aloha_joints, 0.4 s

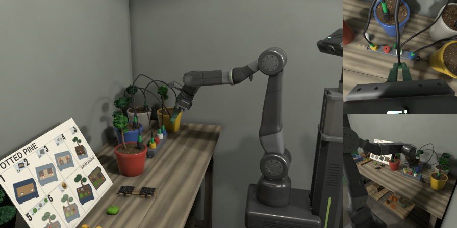R joints 10 13 86 10 54 -32, 544 -118 138, 48 6 -87, 28 -96 9, 12. Torso joints 258. Base. Camera 131 1424 692, 25 -92 -32, -97 -26 -1
[0.173, 0.224, 1.498, 0.176, 0.939, -0.551, 0.11, 0.258, 0.000, 0.000, 0.000]

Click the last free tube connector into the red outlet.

[0.048, 0.232, 1.616, 0.254, 0.574, -0.395, 0.00, 0.258, 0.000, 0.000, 0.000]
